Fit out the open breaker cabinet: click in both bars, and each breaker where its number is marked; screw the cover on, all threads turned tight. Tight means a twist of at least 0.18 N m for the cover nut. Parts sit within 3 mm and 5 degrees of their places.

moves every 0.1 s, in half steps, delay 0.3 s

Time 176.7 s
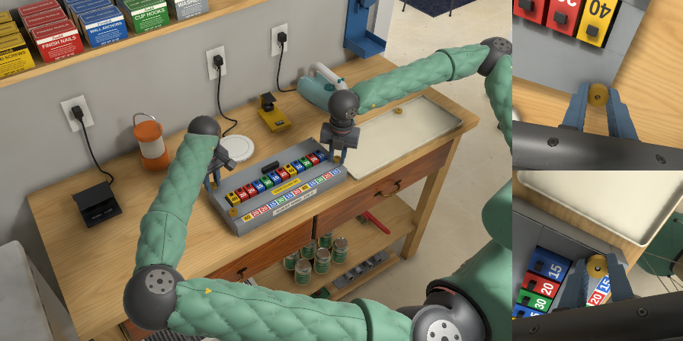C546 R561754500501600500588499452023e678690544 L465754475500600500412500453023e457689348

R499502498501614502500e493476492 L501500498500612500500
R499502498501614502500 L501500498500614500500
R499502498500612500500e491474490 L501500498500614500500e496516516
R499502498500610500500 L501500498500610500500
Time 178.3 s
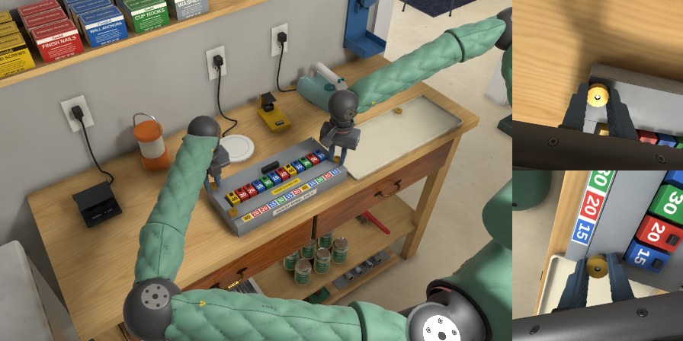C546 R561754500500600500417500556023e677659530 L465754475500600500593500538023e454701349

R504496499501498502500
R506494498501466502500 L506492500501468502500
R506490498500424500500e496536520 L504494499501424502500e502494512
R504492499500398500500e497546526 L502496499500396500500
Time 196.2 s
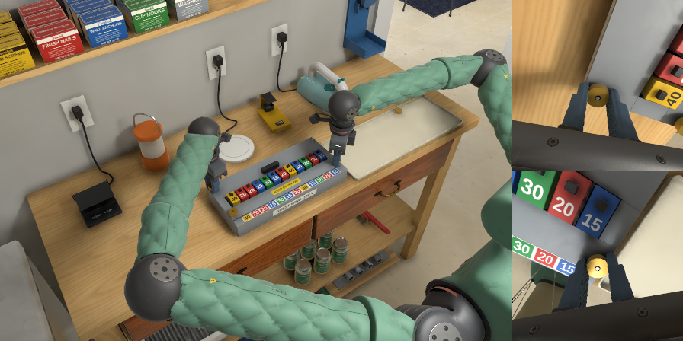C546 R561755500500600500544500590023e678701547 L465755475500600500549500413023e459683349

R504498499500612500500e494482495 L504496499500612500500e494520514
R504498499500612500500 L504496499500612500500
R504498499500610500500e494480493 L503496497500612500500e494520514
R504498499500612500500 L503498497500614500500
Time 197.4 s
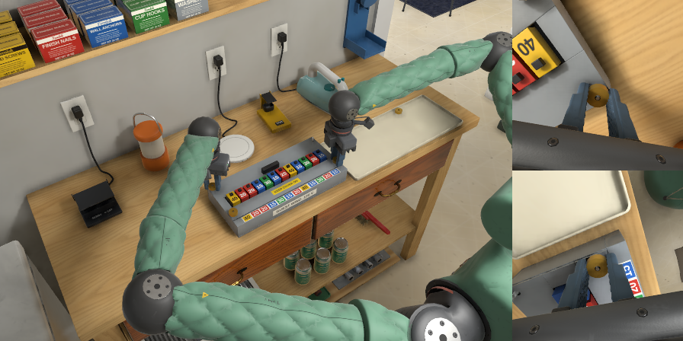C546 R561755500500600500520500402023e679684542 L465755475500600500408500540023e455694349

R504498499500610500500 L501498498500610500500
R504498499500610500500 L501498498500610500500e498512513
R504498499500610500500 L499498498500610500500
R504498499500612500500e487468485 L499498498500612500500
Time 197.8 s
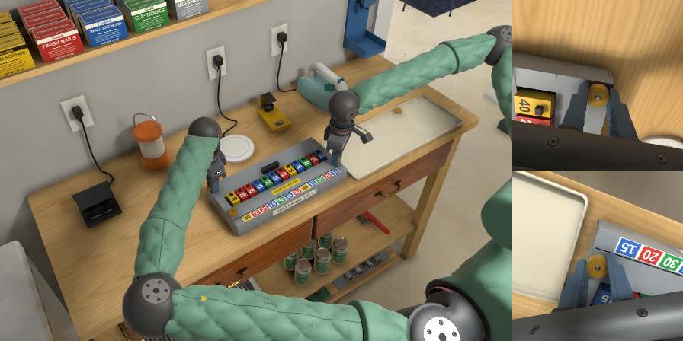C546 R561755500500600500441500419023e679677539 L465755475500600500467500594023e455697348

R504498499500614500500 L499498498500612500500
R503498497500610500500e487466483 L499498498500610500500e498512515
R504498499500612500500 L499498498500612500500
R504498499500612500510e485464479 L500498500500612500510
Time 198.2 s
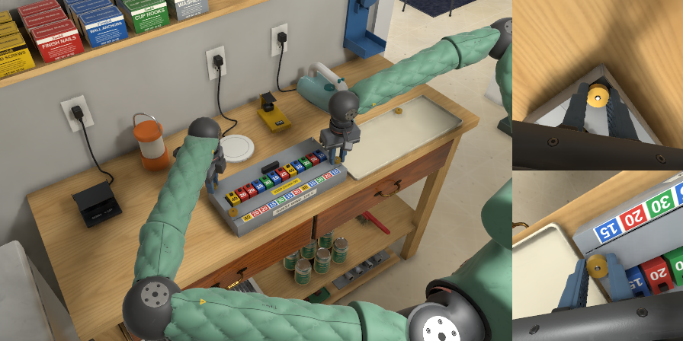C546 R561755501500600500401500488023e678669536 L465755475500600500547500588023e454700348

R502498499500580500508 L500498500500580500508
R502498499500536500500 L502498499500536500500
L502498499500508500500
R504498499 L504496501
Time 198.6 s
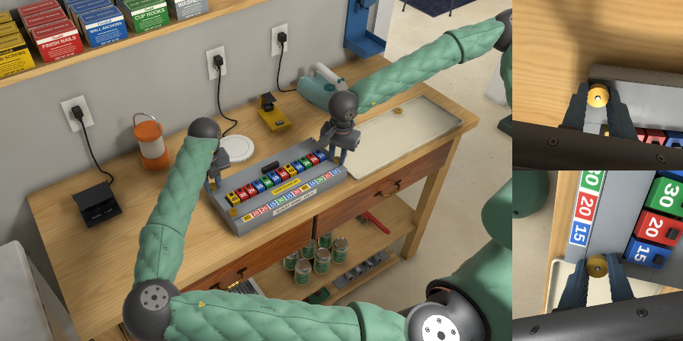C546 R561755501500600500422500563023e677660531 L465755475500600500596500529024e454702349

R504496499501466502500 L504494501500468500500e502494512
R504496499501422502500 L504494499500424500500
R504498499500398500500e495548526 L504496499501398502500e502492512
R502498499500390500500 L504498499500390500500
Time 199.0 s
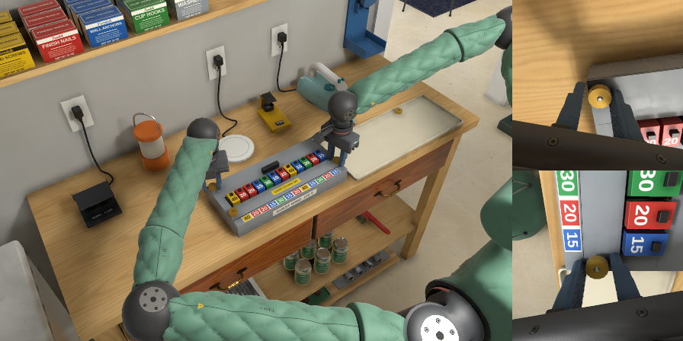C546 R560755500500600500425500567031e678661531 L465755475500600500597500523031e454701349

R502498499500390500500 L502496499500390500500e502492514
R504498499500392500500 L502496499500390500500
R504498499500390500500e493542519 L504496499500390500500e504490513
R502498499500390500500 L504496499500392500500
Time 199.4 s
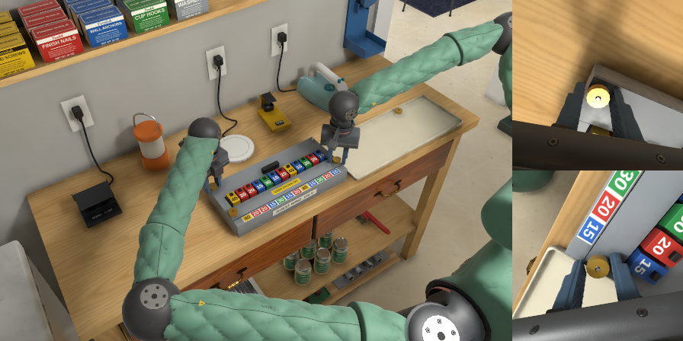C546 R561755500500600500400500498031e679670536 L465755475500600500556500583031e454699348

R502498499500392500500 L502494499500394500500e503492516
R502498499500392500500 L502498499500392500500
R504498499500390500500e494540514 L502496499500390500500e502488514
R504496499501388502500 L504496499500388500500
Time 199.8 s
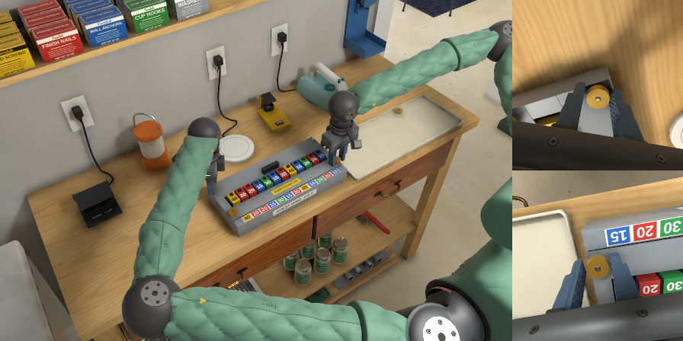C546 R561755500500600500433500426031e679678540 L465755475500600500479500598031e455697348

R504496499501388502500e493536512 L504496499500388500500e504486513
R502498499500390500500 L504498499500392500500
R502498499500388500500e491536511 L502496499500388500500
R502500499500392500500 L502496499500392500500
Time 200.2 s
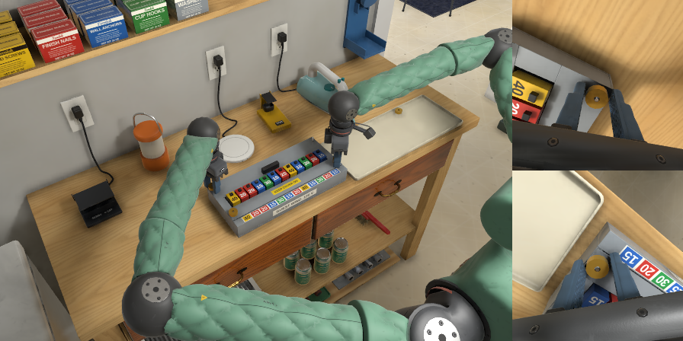C546 R561755500500600500507500400031e680685542 L465755475500600500415500552031e455694348

R502498499500390500500 L502496499498390501500e505486515
R504498499500390500500 L504496499498390501500
R504496499500390500500e490530507 L504494501501390502500e505484515
R504498499500390500500 L504498499501390502500
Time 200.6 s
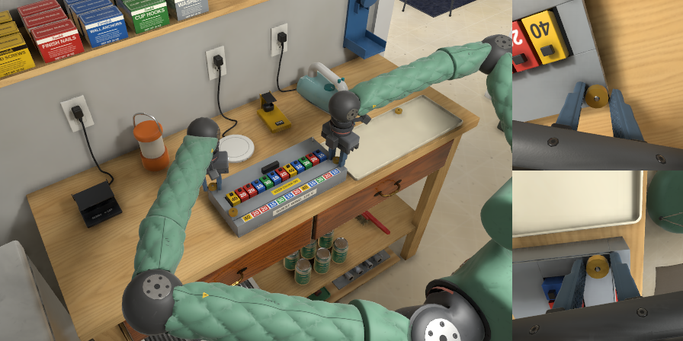C546 R561755500500600500577500437031e679691544 L465755475501600500404501474031e456691348

R502498499500390500500e490530507 L502496499500392500500e506484513
R502498499500392500484 L502498499500392500484
R502496499500424500500 L502494499500424500500
R502498499500464500500 L504496499500464500500
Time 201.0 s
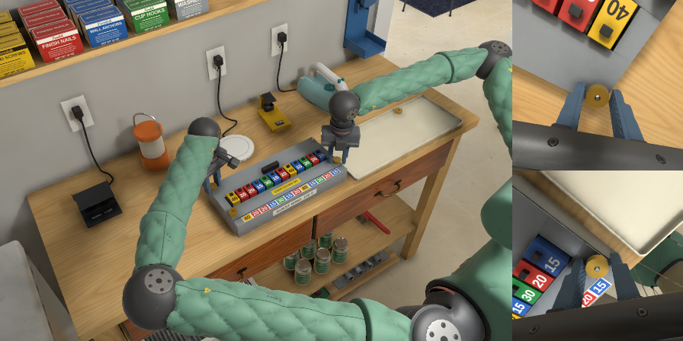C546 R561755500500600500599500514031e679697546 L465755475500600500453500411031e457687348

hold
hold
hold
R502498499500548500500e493492498 L504496499500548500500
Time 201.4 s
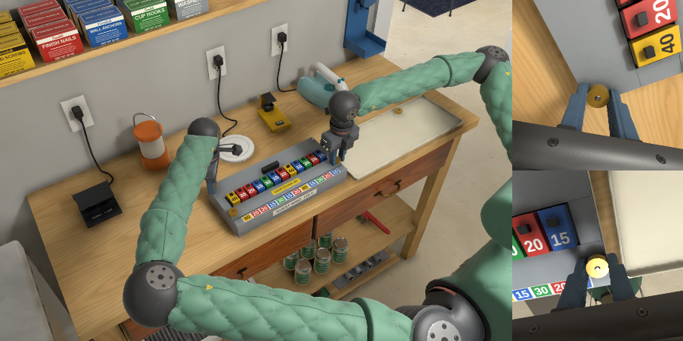C546 R561755500500600500583500556024e678700546 L465755475500600500497500400025e458686349

R502498499500594500500 L504496499500594500500
R502498499500612500500e494480495 L504496499500612500500e494518516
R504498499500614500500 L504496499500614500500
R504498499500614500500e494478493 L504496499500614500500e496518516
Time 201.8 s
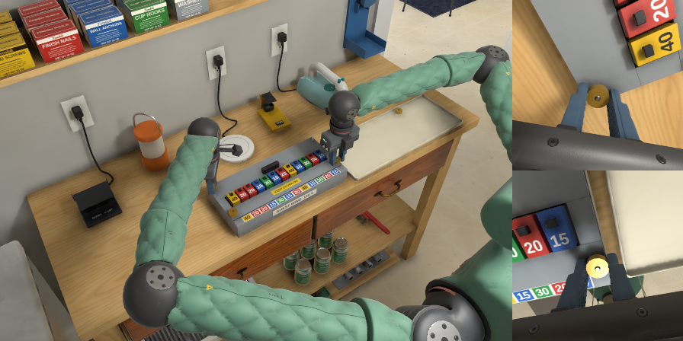C546 R561755500500600500593500536024e679697546 L465755475500600500475500403025e457688349

R504498499500616500500 L504496499500614500500
R504498499500616500500e494478493 L504496499500614500500e496518514
R504498499500614500500 L504496499500614500500
R504498499500614500500e491476492 L503496497500614500500e496518514
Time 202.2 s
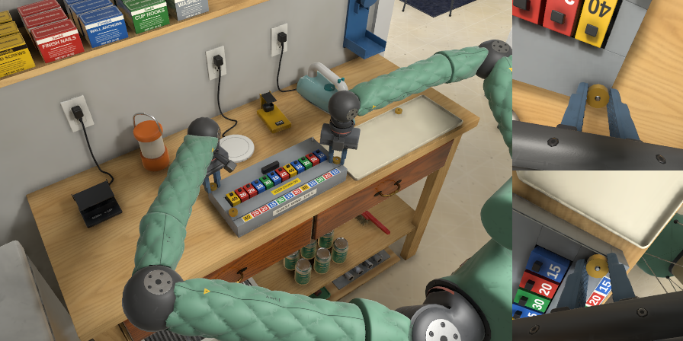C546 R561755500500600500589500455024e679691544 L465755475500600500412500453025e456691349

R504498499500610500500 L503496497500610500500
R504498499500582500500 L503496497500582500500
R504498499500554500500 L503496497500554500500
R504498499500540500500e491492497 L503496497500540500500e500504513
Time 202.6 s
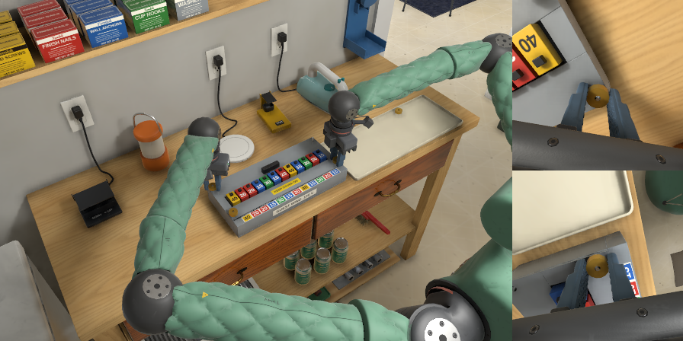C546 R560755500500600500526500403024e679685542 L465755475500600500406500534025e455694349

R504498499500538500500 L503496497500538500500
R504498499500538500500 L503496497500538500500
R504498499500542500500 L503496497500542500500
R504498499500568500500e490486495 L503496497500568500500e498510513
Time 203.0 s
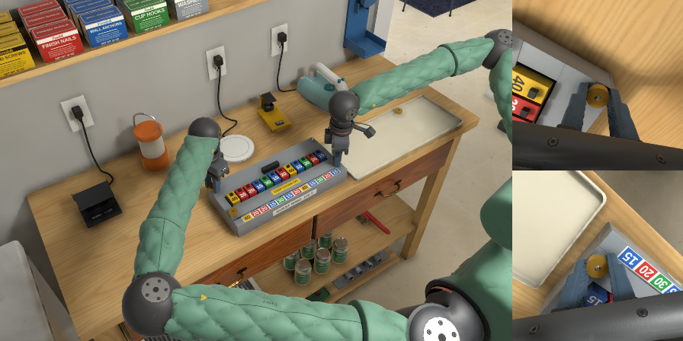C546 R560755500500600500485500401024e679682541 L465755475500600500428500569025e455695349

R504498499500594500500 L503496497500592500500
R504498499500586500500 L503496497500586500500
R504498499500564500500e490488495 L503496497500564500500e498510513
R504498499500556500500 L503496497500556500500
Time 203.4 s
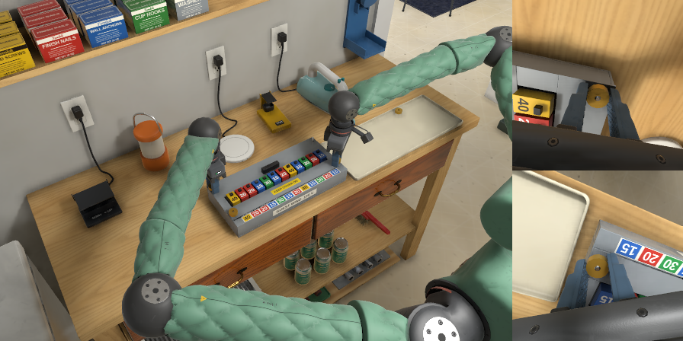C546 R560755501500600500445500417024e679678540 L465755475500600500463500593025e455697349

R504498499500552500500 L503496497500552500500
R504498499500538500500 L503496497500538500500
R502498499500494500500 L504496499500494500500
hold
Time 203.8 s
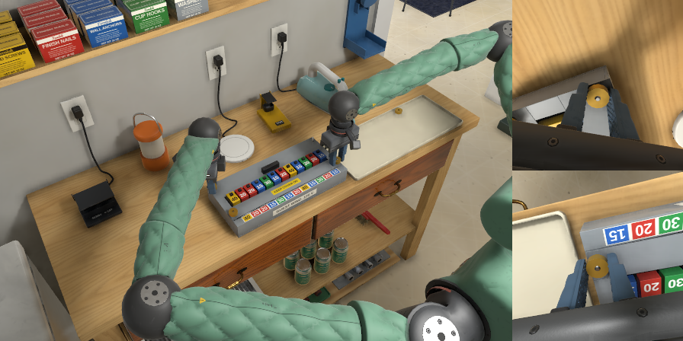C546 R561755501500600500412500452024e679674538 L465755475500600500511500599025e454698348

hold
hold
hold
L504496499500518500500
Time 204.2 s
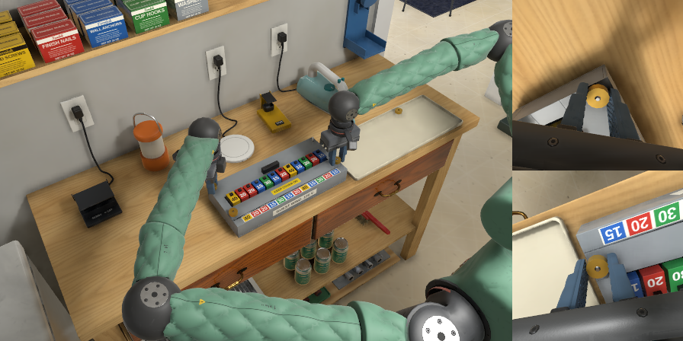C546 R561755500500600500411500455024e679675538 L465755475500600500514500599025e454699349

L504496499500538500500
L504496499500548500500e500504513
L504496499500548500500
R504498499500500500500 L502496499500492500500
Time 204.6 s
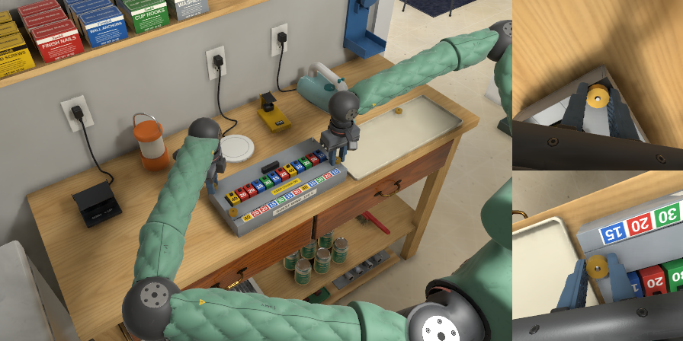C546 R561755500500600500411500454024e679675538 L465755475500600500526500596025e454700349

hold
hold
hold
hold
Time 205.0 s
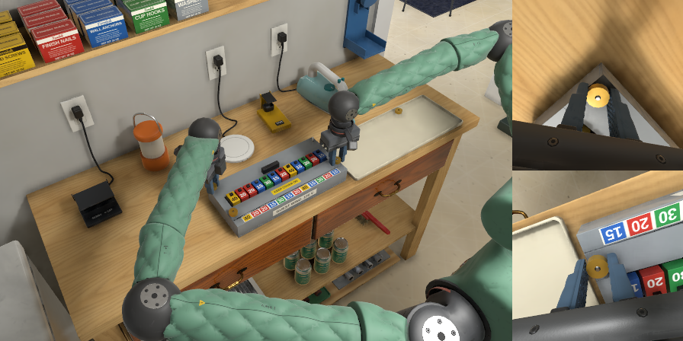C546 R561755500500600500411500454024e679675538 L465755475500600500533500595024e454700348

R502498499500508500500 L502496499500510500500
R502498499500516500500 L502496499501522502500
R504498499500514500500 L502496499501518502500
hold
hold
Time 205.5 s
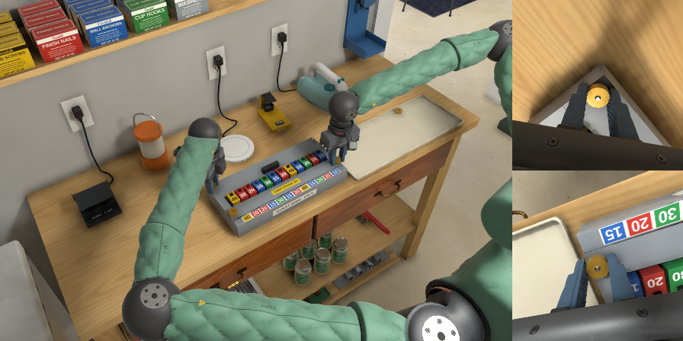C546 R561755500500600500410500457024e679674538 L465755475500600500537500593024e454700348

hold
hold
L504496501
L506494500
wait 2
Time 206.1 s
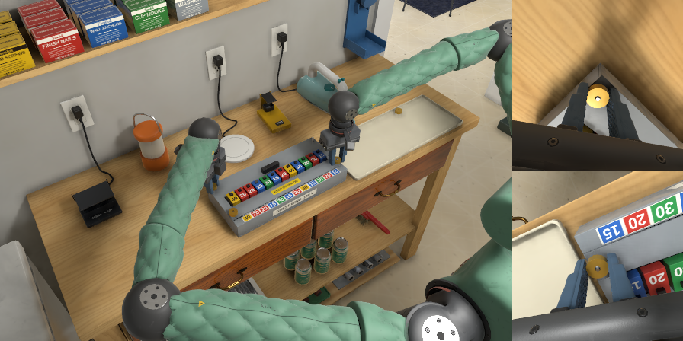C546 R561755500500600500408500461024e679674538 L465755475500600500543500591024e454700348

R504498499500520500500 L506494500500522500500
R504498499500538500500 L506494500500542500500
R502498499500546500500 L504494501500552500500
R502498501500546500500 L504494501500552500500e500502515
R504498499500488500500 L502496499500486500500
R504498499
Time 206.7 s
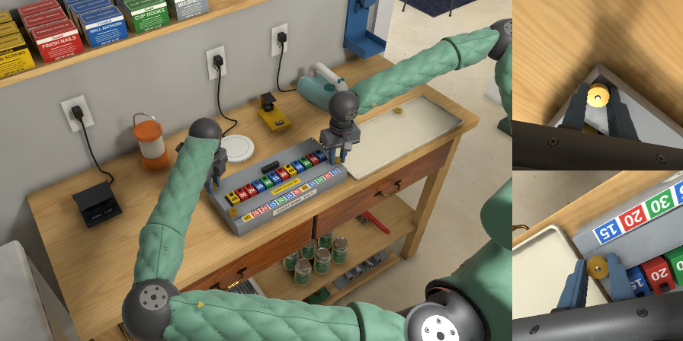C546 R561755500500600500402500478024e679673537 L466755475500600500559500581023e454701349

hold
hold
hold
R504498499500518500500
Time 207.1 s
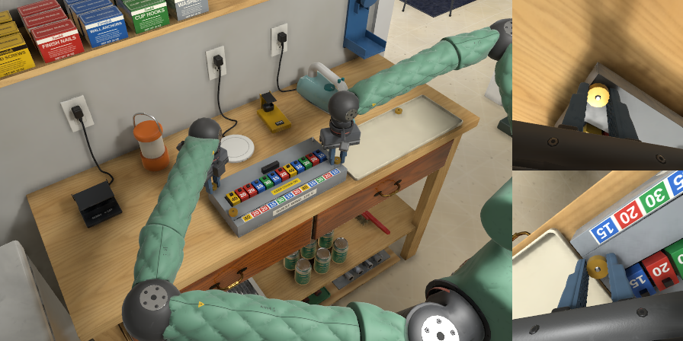C546 R561755500500600500402500478023e679673538 L466755475500600500558500581023e454701348

R504498499500538500500
R504498499500548500500e489486493
R502498499500498500500
hold
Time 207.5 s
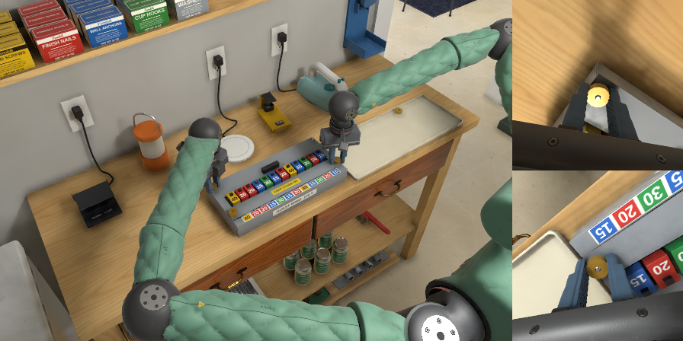C546 R561755500500600500400500490023e679673537 L466755475500600500558500581023e454701348

hold
hold
hold
R502498499500512500500 L502496499500512500500
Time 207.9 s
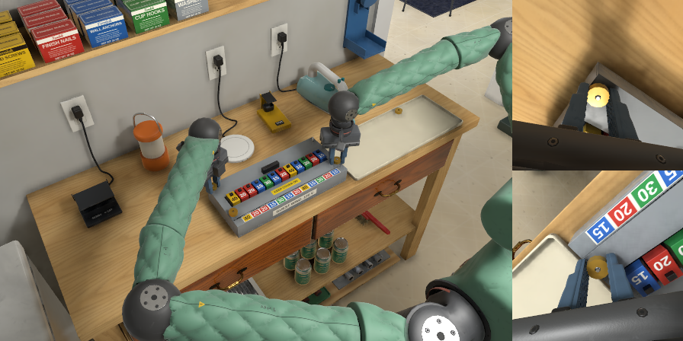C546 R561755500500600500400500490023e679672537 L466755475500600500558500582023e454701349

R502498499500524500500 L502496499500520500500
R502498499500522500500 L502496499500516500500
hold
hold
R504498499500502500510 L504496499500504500510
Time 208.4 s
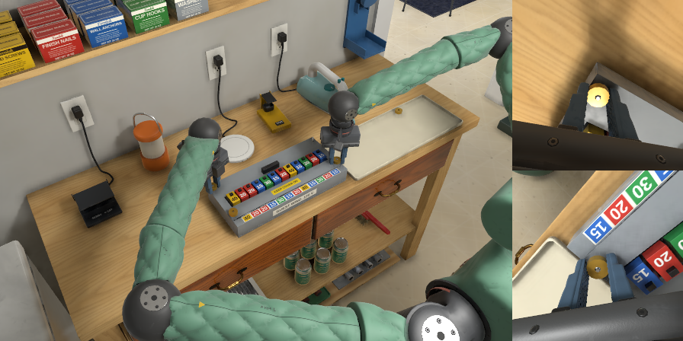C546 R561755500500600500400500500023e679671537 L465755475500600500565500576023e454701348

hold
hold
hold
R502496499501502502500
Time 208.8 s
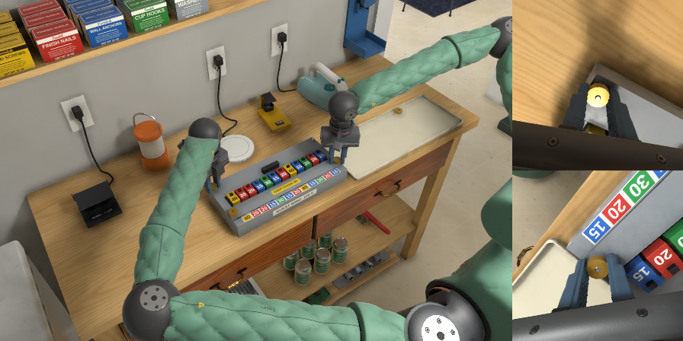C546 R561755500500600500400500501029e679671537 L465755475500600500565500576023e454701348

hold
hold
hold
hold
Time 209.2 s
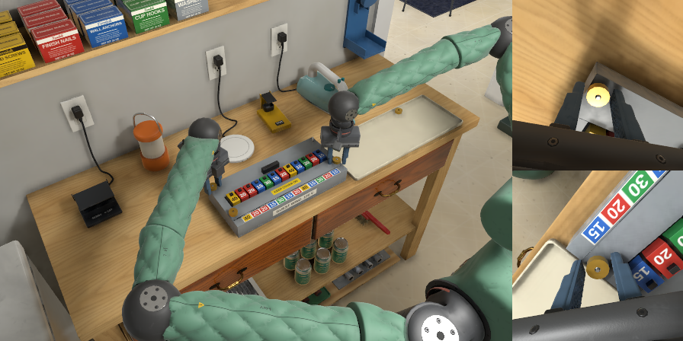C546 R560755500500600500400500502033e679671537 L466755475500600500566500575033e454701348

hold
R504494499 L502494499
R504478499 L502478499
R507458502500496500505 L504458499501494502503
R520442519500472500500 L507444494501474502500
R536442537500446500500 L509442489500450500500e506476505
R552462555500424500500 L512460486500426500500e504480501
R559486564500410500500 L514482485500414500500e502490501
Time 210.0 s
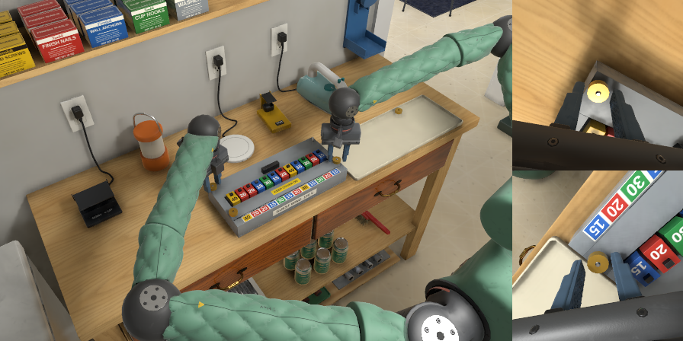C546 R561749501500600500400500499033e682670536 L466750475499600500563500578035e454699348

R560498568500404500500 L512498484500408500500e501496496
R559500566500404500500 L511500482500410500500e501496496
R561498565500402500500 L513498480500408500500e501496496
R561498563500404500500 L513496481502410499500e501496498
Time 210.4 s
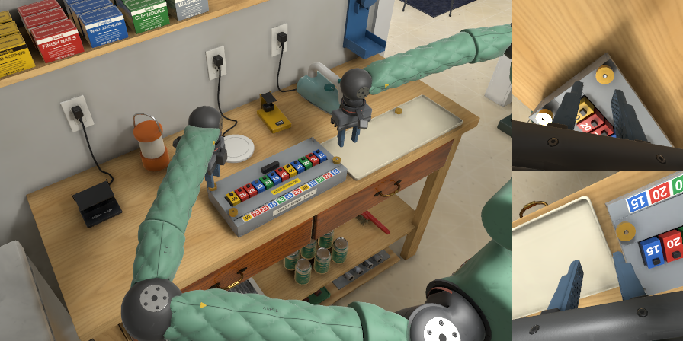C546 R572743513500600500417500444038e697678539 L468744472499600500513500599036e455695345

R561498565500404500500 L513496481502408499500e503490495
R562498567500404500500 L513498481500406500500
R562498567501404502500e554544500 L516498483500408500500
R562498567500402500500e549538498 L514498483500408500500
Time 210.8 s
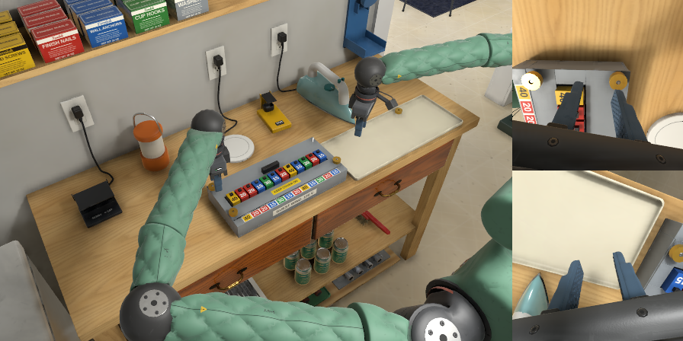C546 R584743527500600499473499404038e712688541 L470744468500600500449499586036e455694341

R561498565502404499500e545534497 L511498482500410500500
R558498562502408499500e541532496 L511498482500412500500
R556498563500408500500e538530495 L513498481500412500500
R556498563500408500500e534526494 L511500482499414498500
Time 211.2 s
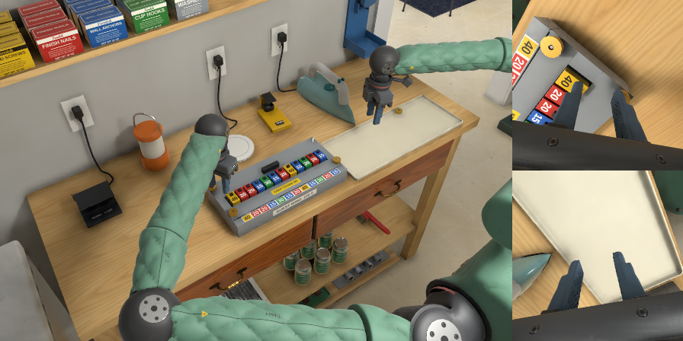C546 R597743542500600499543499410038e725696540 L472744464500600500406500534036e456692338

R556498563500408500500 L511500482501414498500
R556498563500410500500 L513500481500414500500e501494498
R558498560502410499500 L511502482500412500500e504490499
R558498562502408501500 L512502484500412500500e504488499
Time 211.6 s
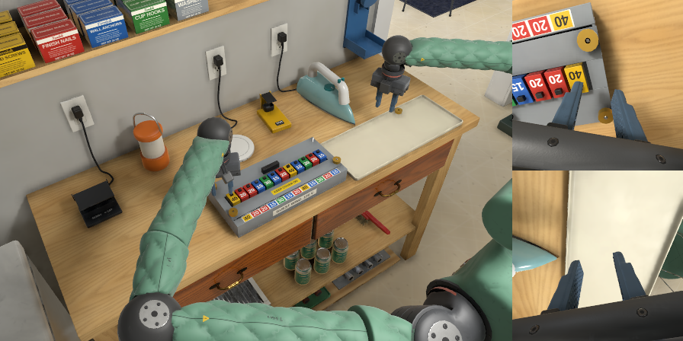C546 R609743556500600499590500457038e735701538 L474745461500600500404500471036e456691334

R555520559500412500500 L511502482500412500500
R550550554500420500500 L511502480500410500500
R534568538502442499500 L511504480500410500500e502496499
R518566518502470499500 L511502482500408500500e504488499
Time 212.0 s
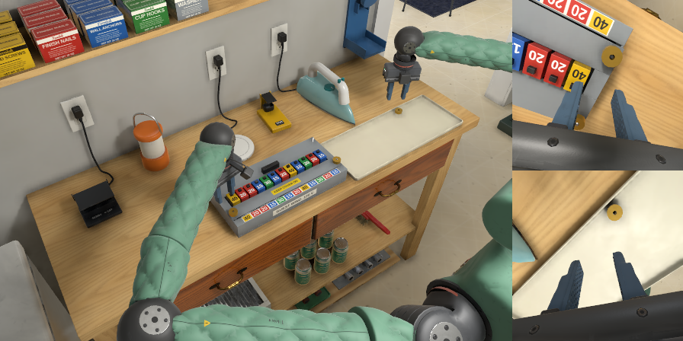C546 R621744569500600500598500522038e743707535 L477746457500600501441501419036e457689331

R505542503 L511502482500410500500e503488497
R501516498500498500500 L511502480500410500500e501494498
L511502480499410498500e501496498
L511502480499412498500e502494499
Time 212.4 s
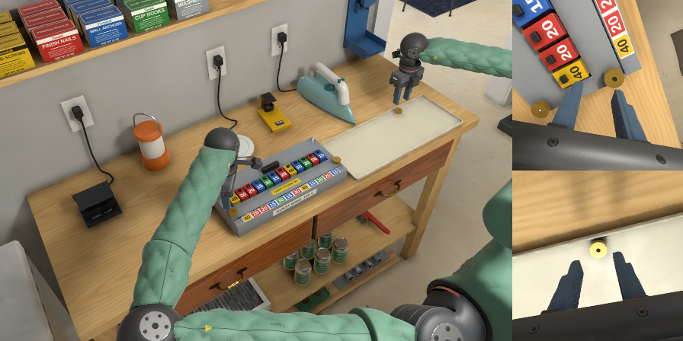C546 R627758576500600500584500554038e746712534 L479747454500600501505501400036e458688328

L509502483500424500500e502494499
L507500488500444500500e501494504
L504500493500466500500
L503498497500486500500
